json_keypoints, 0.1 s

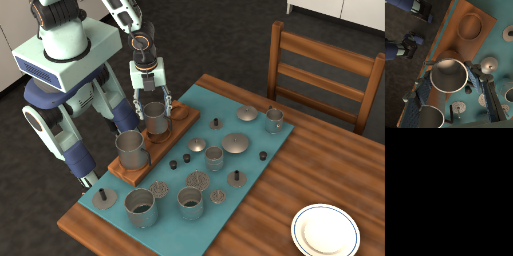R 340 22 141, 0 -1 -100, 74 67 -1, 69. Base. Camera 1032 -655 1090, -43 53 -74, 82 57 -7
{"arm": {"points": [339.5, 23.5, 261.3, 306.5, -7.4, 141.6, 372.5, 52.2, 141.0]}, "base": [0.0, 0.0, 0.000]}

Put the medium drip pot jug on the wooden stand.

{"arm": {"points": [346.7, 17.3, 250.6, 317.2, -10.9, 130.8, 376.1, 43.3, 130.3]}}
